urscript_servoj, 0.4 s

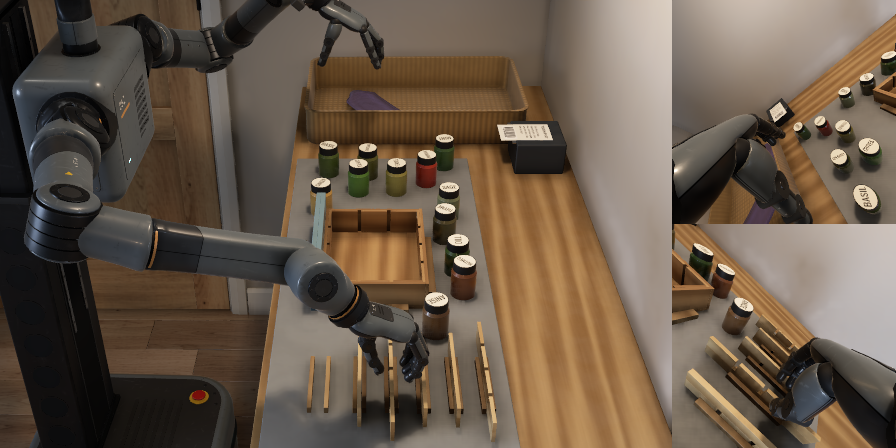R joints 47 93 -64 101 81 -31 19, 613 -444 77, 6 0 -100, 99 16 6, 25, tips 17 26 124, 25 67 125, 6 67 125, -14 67 121. L joints 23 60 5 130 58 -101 37, 517 315 256, 0 0 -100, -100 0 0, 96, tips 17 13 122, 29 -106 123, 6 -107 125, -18 -107 121. Torso joints 588. Camera 599 -1515 1034, -5 84 -55, 100 5 -2
servoj([0.8282, 1.6299, -1.1246, 1.7610, 1.4104, -0.5332, 0.3265]) # right
rq_move(190) # right
set_thumb([0.017, 0.026, 0.124]) # right
set_index([0.025, 0.067, 0.125]) # right
set_middle([0.006, 0.067, 0.125]) # right
set_ring([-0.014, 0.067, 0.121]) # right
servoj([0.3935, 1.0502, 0.0925, 2.2618, 1.0097, -1.7611, 0.6484]) # left
rq_move(0) # left
set_thumb([0.017, 0.013, 0.122]) # left
set_index([0.029, -0.106, 0.123]) # left
set_middle([0.006, -0.107, 0.125]) # left
set_ring([-0.018, -0.107, 0.121]) # left
set_torso([0.588])

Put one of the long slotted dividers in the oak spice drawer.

servoj([0.7925, 1.5860, -1.1429, 1.7328, 1.3542, -0.4951, 0.3519]) # right
rq_move(212) # right
set_thumb([0.017, 0.032, 0.123]) # right
set_index([0.025, 0.062, 0.124]) # right
set_middle([0.006, 0.064, 0.124]) # right
set_ring([-0.014, 0.064, 0.121]) # right
servoj([0.3924, 1.0500, 0.0938, 2.2622, 1.0099, -1.7610, 0.6479]) # left
